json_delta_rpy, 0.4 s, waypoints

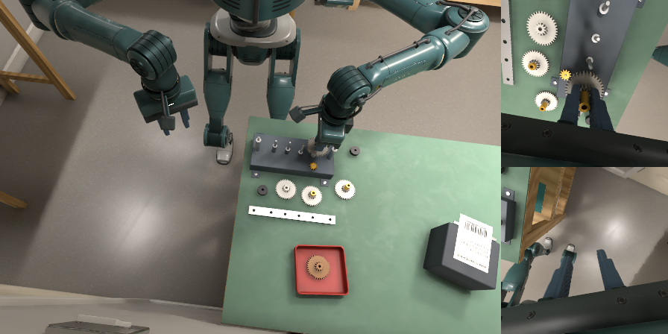R 460 -172 161, 1 0 -100, 48 -88 1, 37. L 454 176 106, 1 0 -100, -100 8 -1, 14. Base. Camera 820 -14 735, -42 3 -91, -3 100 5

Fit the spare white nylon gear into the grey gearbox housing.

{"right": {"position": {"x": 0.1, "y": 0.3, "z": -0.1}}, "left": {"position": {"x": 0.0, "y": 0.0, "z": -39.2}, "grip": 0.09}}
